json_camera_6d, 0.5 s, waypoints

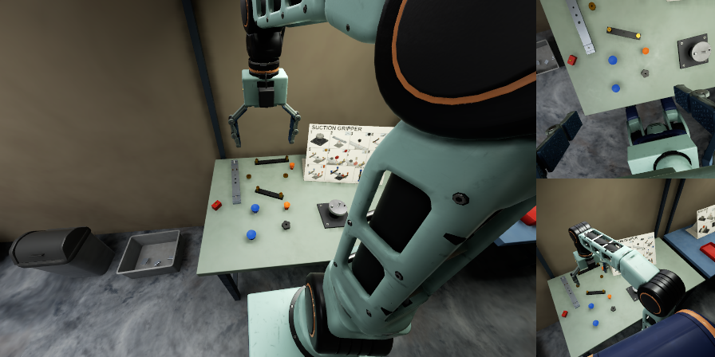R -9 -101 513, 0 69 73, 99 -9 8, 138. Base. Head -7 47. Camera 730, 0 -69 -73
{"arm": {"position": [-0.009, -0.101, 0.513], "rotation": [-0.119, -0.721, 0.683, 0.993, -0.086, 0.082], "gripper": 0.138}, "base": [0.000, 0.000, 0.000], "head": [-0.119, 0.812]}

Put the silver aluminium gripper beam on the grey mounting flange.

{"arm": {"position": [-0.008, -0.101, 0.513], "rotation": [-0.119, -0.721, 0.683, 0.993, -0.086, 0.082], "gripper": 0.138}, "base": [0.008, 0.047, -0.026], "head": [-0.119, 0.812]}
